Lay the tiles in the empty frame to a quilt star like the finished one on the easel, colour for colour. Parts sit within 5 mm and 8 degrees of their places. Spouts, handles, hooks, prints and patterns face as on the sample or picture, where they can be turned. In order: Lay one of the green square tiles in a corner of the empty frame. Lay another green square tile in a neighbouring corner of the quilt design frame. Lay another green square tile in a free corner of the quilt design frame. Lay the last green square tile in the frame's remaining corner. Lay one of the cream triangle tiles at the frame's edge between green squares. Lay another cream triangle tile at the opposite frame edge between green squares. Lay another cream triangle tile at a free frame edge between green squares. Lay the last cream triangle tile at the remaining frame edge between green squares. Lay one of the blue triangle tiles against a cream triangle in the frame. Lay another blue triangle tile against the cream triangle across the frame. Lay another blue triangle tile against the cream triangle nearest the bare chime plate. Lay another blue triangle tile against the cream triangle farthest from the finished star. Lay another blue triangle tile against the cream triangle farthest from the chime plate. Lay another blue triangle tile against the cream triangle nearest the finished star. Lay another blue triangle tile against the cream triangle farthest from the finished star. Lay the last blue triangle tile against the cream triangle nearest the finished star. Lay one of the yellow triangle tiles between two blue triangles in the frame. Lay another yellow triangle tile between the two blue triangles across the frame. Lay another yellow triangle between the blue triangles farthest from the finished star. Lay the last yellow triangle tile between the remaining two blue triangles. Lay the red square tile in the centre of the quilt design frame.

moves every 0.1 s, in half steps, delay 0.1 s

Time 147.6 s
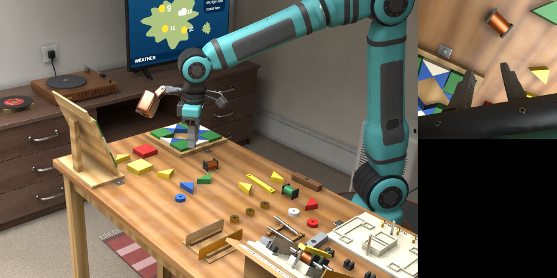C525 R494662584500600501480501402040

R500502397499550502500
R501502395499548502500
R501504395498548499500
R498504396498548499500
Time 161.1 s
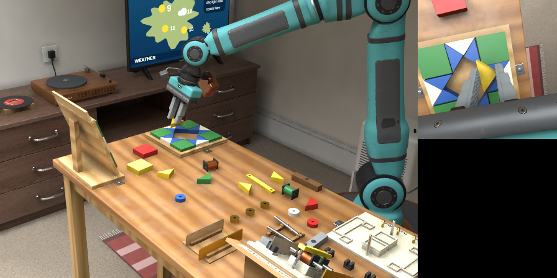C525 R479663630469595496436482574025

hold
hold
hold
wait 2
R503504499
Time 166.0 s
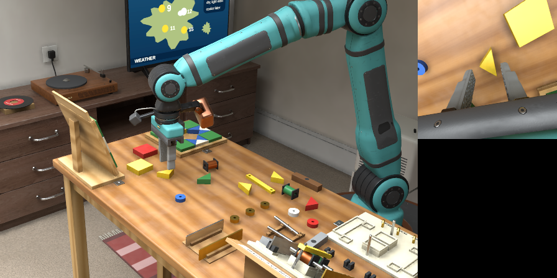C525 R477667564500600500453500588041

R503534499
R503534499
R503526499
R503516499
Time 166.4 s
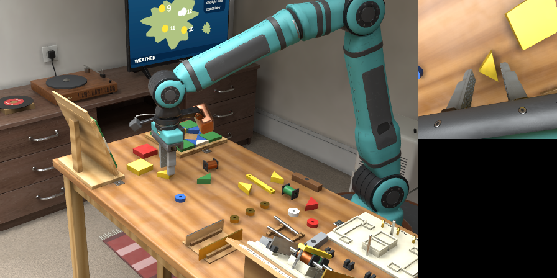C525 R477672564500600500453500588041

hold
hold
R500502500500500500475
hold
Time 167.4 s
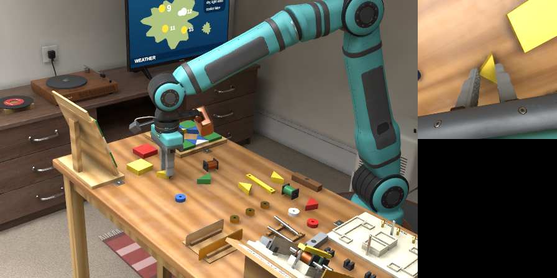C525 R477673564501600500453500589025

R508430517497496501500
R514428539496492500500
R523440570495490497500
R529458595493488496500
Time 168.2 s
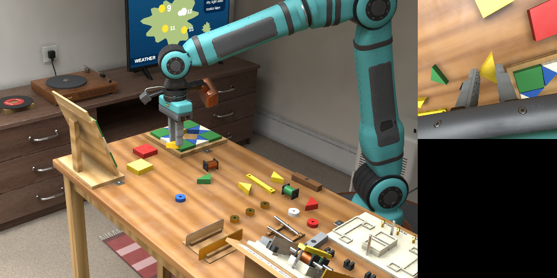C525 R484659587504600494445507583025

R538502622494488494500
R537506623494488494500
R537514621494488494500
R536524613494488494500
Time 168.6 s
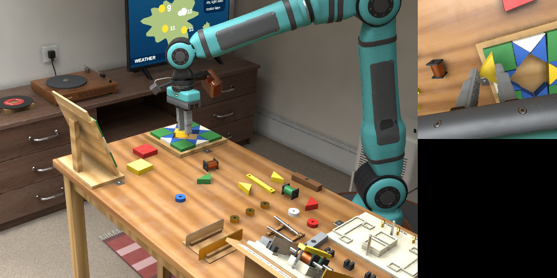C525 R489659607507599490440512579025

R529532588496490495500
R520536559497492498500
R512530531498494499500
hold
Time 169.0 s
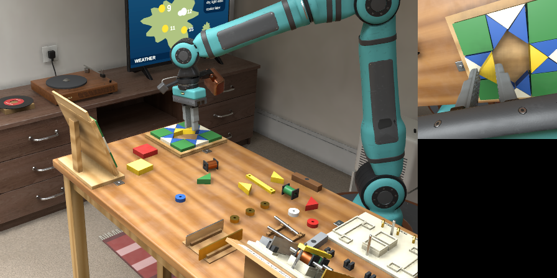C525 R493665619510599488436516575025

hold
hold
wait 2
R501504498
R501508498500502500500
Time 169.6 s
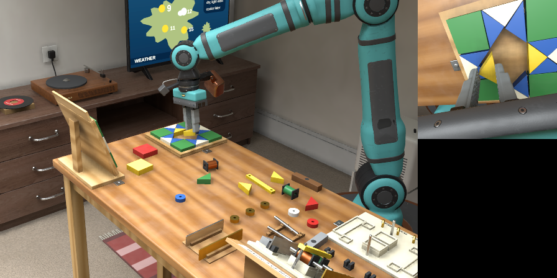C525 R493665619510599488436516575025

R503514499
R503516499
R503516499
R503516499
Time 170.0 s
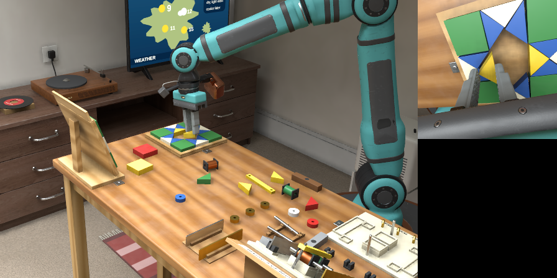C525 R493668619510599488436516575025

R503516499
R503516499
R504514498
R507512497
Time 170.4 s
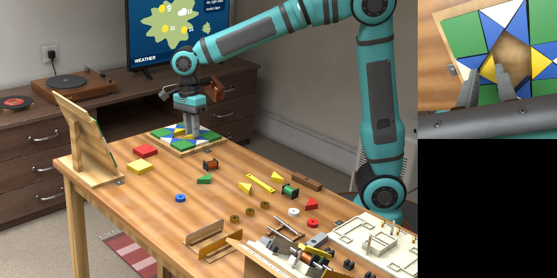C525 R493670619510599488436516576025

R509508494
R508506495
hold
R505502499
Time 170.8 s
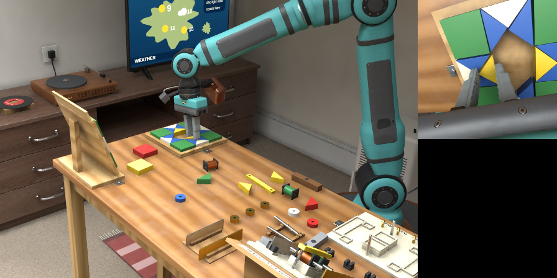C525 R494671618510599488436516576025

hold
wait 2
R501502498500500500515
hold
hold
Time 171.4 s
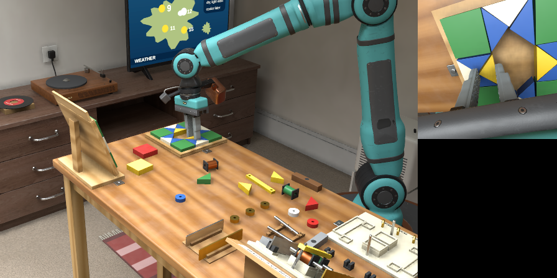C525 R494671618510599488436516576037

hold
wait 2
R502480501
R504462498502498501500
R512452484502486501500
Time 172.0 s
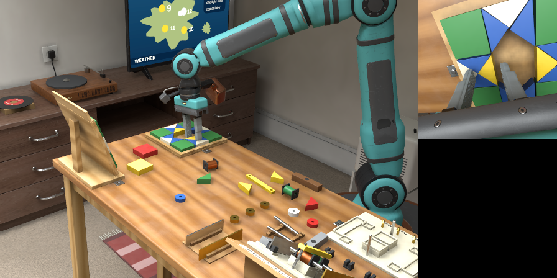C525 R494670618510599488436516575040

R524454465503474502500
R534466444502462504500
R542478427502456504500
R548486417502454504500
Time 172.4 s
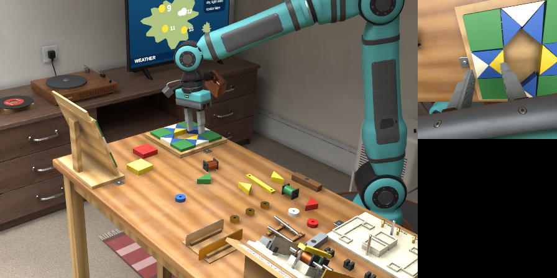C525 R497663613510599491426514566040

R550494414502454504500
R550498414504452505500
R551498412501452505500
R550500411501452505500
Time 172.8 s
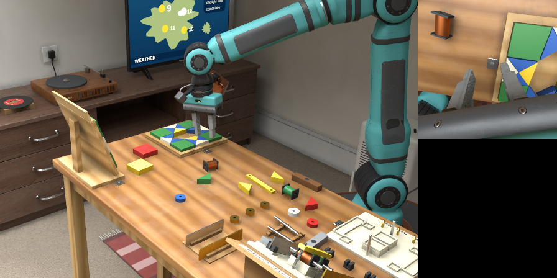C525 R505662599510599496411511545040

R551500412501452505500
R550500411501452505500
R550502411500454504500
R550500411499454506500
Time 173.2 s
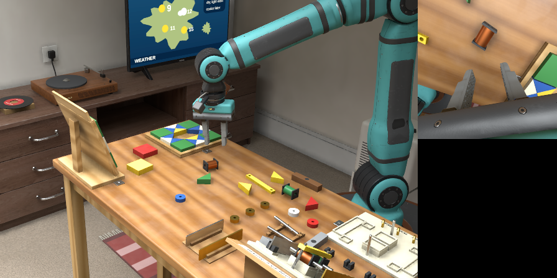C525 R512662585508600499402508520040

R550502411499454506500
R550500411499452506500
R550502411499452506500
R550504411500452504500
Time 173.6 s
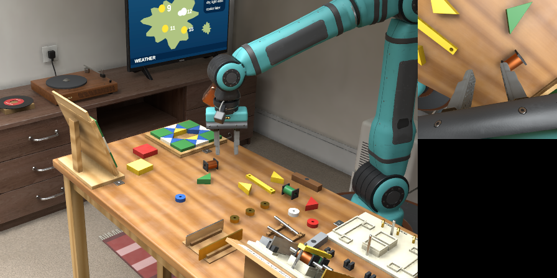C525 R520662571505600501400505494040

R550506411498454503500
R550512411497454505500
R547518416497454505500
R538524434497460505500
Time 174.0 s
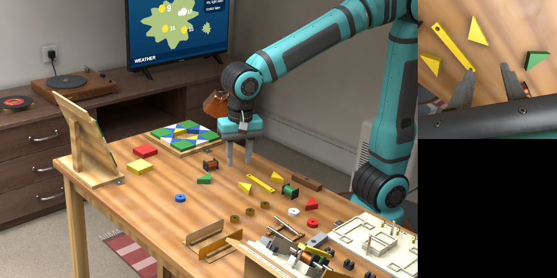C525 R527663556502600501405502468040

R525526455498468503500
R515522476
R506514490497490501500
hold
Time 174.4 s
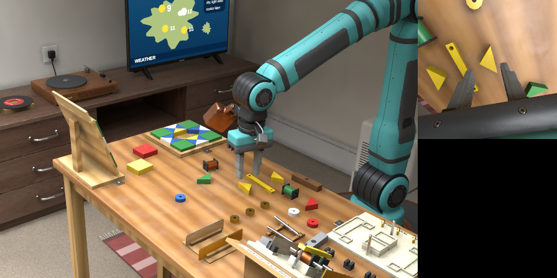C525 R531666549500600501412500453040

hold
R502500501
hold
R502502501
R502514501
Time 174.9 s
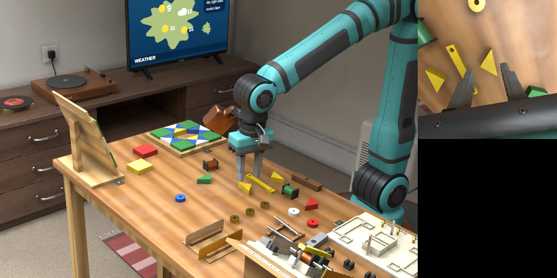C525 R532667549500600500413500452040

R500524500
R500532500500498500500
R502534501
R502528501
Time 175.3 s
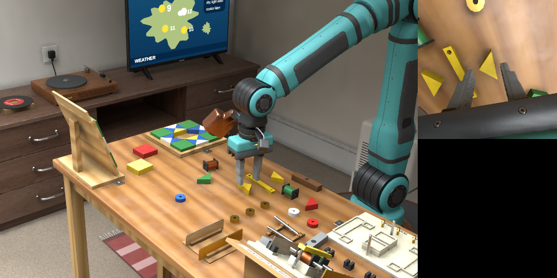C525 R531671549500600500413500451040

R502518501
hold
hold
R502502501500500500475
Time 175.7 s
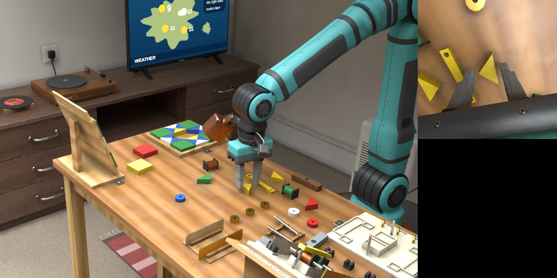C525 R531673549500600500413500451040

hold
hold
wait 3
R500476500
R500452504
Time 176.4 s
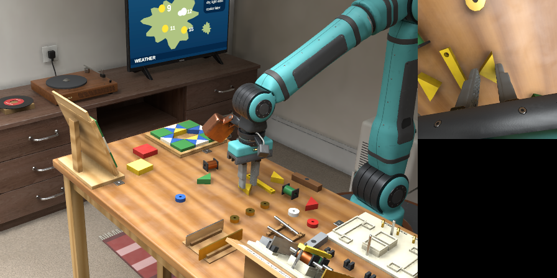C525 R531673549500600500413500451025

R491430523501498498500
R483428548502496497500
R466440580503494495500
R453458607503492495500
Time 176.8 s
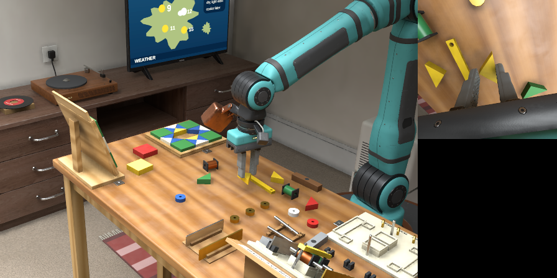C525 R530663553501600500414501450026

R446478624505492496500
R442490633505492496500
R443498636506492494500
R442500638506492494500
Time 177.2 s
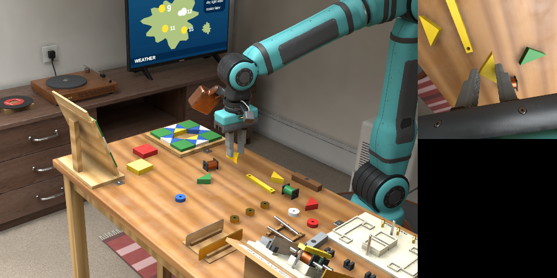C525 R521659572504600502416504446025

R442502638506492494500
R441502640505492496500
R441502640505492496500
R441502640505492496500
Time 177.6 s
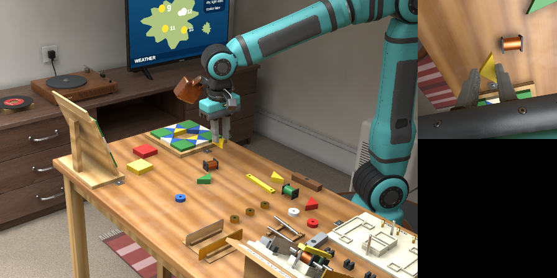C525 R511658593507600504419508442025

R442504638506490494500
R440506637508490495500
R441514635508490495500
R445524628507492497500
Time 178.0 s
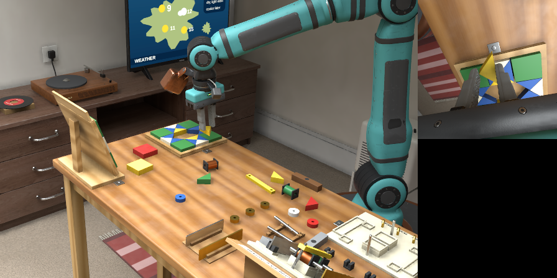C525 R502659615510599507422512439025

R456536602505492496500
R472540569
R485532536
R495518516503498499500
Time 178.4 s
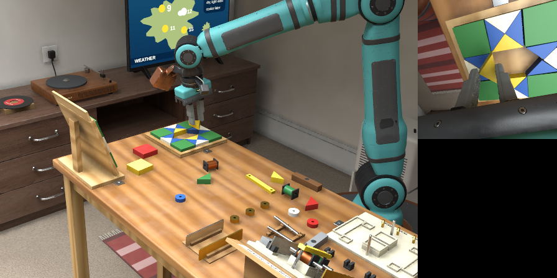C525 R495664631512599509424515436025

hold
hold
hold
hold
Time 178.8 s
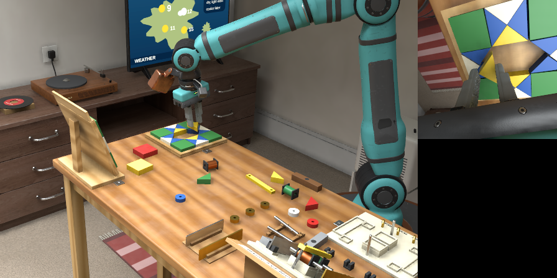C525 R494665632512599510425516436025

R503502499
R503506499
R503508499
R503512499
R502514501
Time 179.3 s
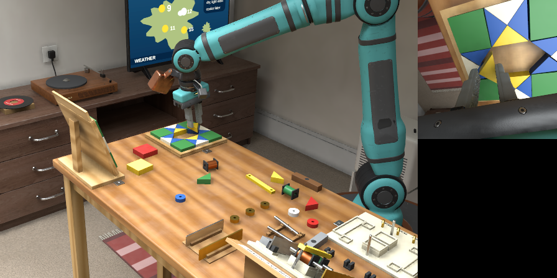C525 R495666632512599510425516436025

R502516501
R502516501
R503516499
R503518499
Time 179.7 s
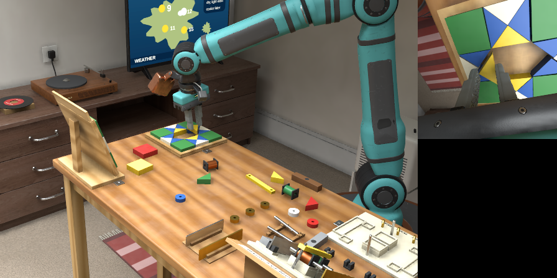C525 R495668632512599510425516436025

R503520499
R502500501
R502498501
R502496501
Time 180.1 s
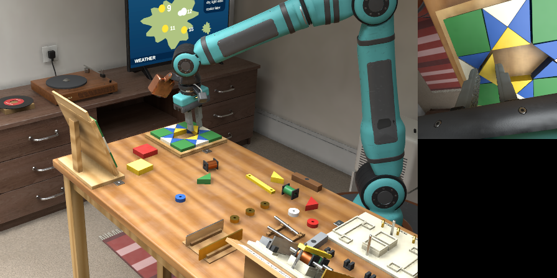C525 R495669632512599510425516436025

hold
hold
hold
R503486499
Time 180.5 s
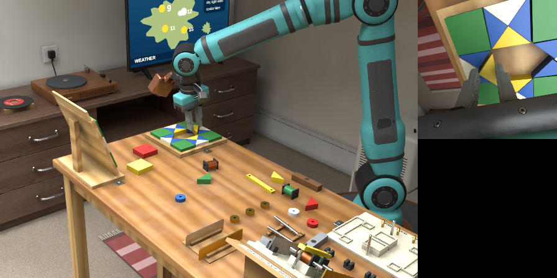C525 R495668632512599510425516436025

R503476499
R503476499
hold
hold
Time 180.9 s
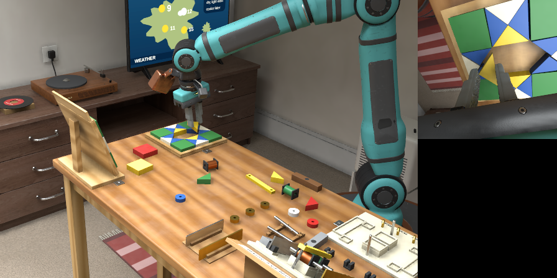C525 R495665632512599510425516436025

hold
hold
R501498498495502490500
R501498498488504481500
R499498497483506471500
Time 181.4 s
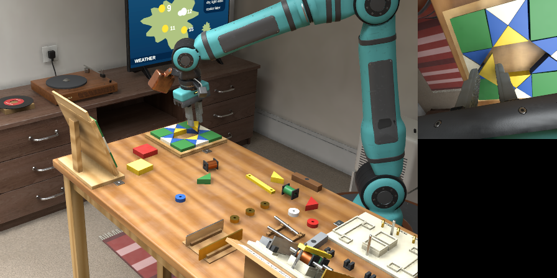C525 R495665632516598508425517436025

R499500497479508469500
R502502497483508471500
R502502497486506477500
R502502497490504485500
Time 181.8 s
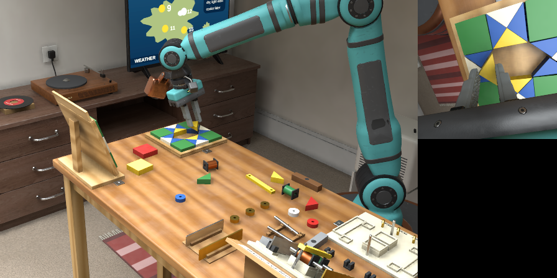C525 R494665631532595497426523437025

hold
hold
R503500499
hold
